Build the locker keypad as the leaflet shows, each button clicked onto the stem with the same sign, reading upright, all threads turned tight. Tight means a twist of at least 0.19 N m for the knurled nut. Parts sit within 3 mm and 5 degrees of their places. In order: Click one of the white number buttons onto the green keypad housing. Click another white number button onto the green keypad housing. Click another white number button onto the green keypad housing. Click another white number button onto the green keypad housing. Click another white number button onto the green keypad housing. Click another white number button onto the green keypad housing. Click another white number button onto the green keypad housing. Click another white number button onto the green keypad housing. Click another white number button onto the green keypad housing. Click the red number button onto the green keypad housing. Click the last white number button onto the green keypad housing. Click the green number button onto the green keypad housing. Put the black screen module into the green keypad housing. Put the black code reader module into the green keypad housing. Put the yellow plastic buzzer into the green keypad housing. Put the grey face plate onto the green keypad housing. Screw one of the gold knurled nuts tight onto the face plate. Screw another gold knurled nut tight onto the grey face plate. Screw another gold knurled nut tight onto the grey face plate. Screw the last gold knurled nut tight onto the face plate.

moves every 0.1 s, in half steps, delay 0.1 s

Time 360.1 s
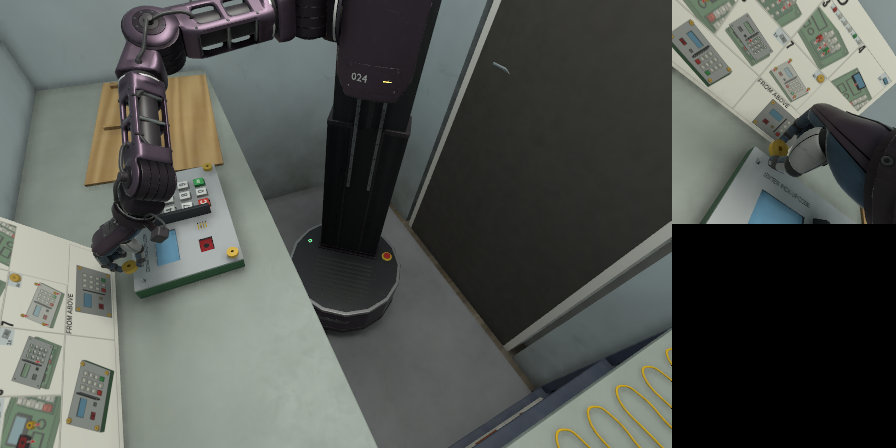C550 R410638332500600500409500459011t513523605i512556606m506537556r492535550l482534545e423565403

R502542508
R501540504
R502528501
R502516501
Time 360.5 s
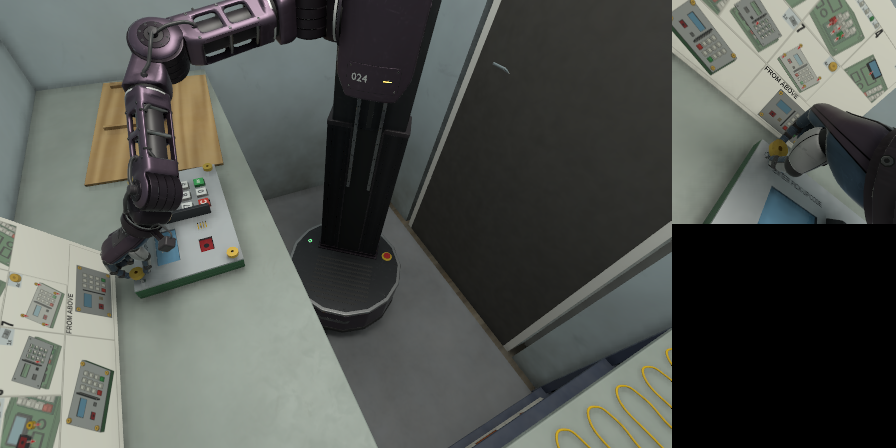C550 R410646333500600500409500459011t513523605i512556606m506537556r492535550l482534545e424569402

hold
R502500501
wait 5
R503496503
hold
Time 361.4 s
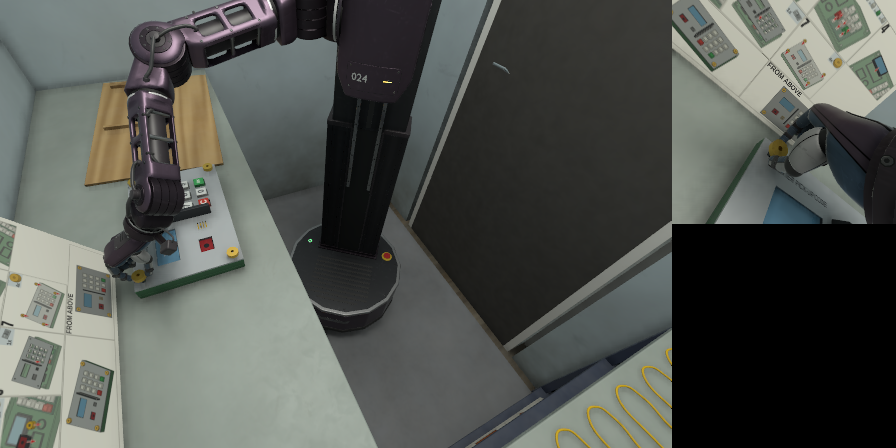C550 R410647333500600500409500459011t513523605i512556606m506537556r492535550l482534545e425569402

Rt499506498
hold
hold
R502500501
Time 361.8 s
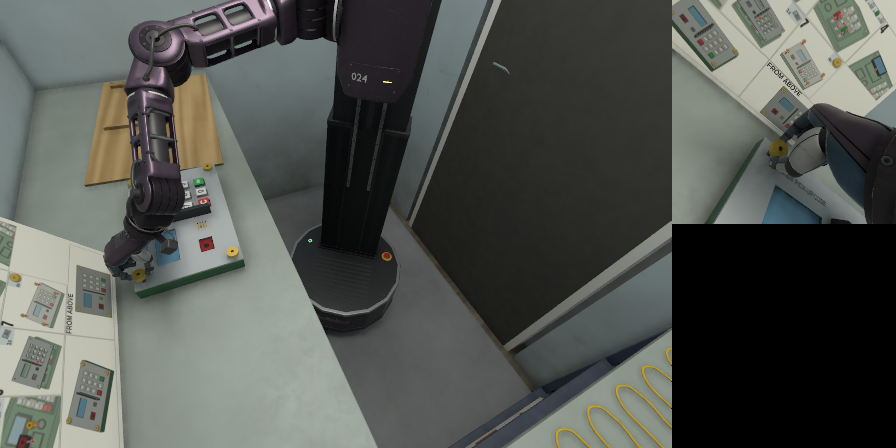C550 R410647333500600500409500459011t511523604i512556606m506537556r492535550l482534545e424569402

R502502501
R502504501
R502504501
R502506501t502506499
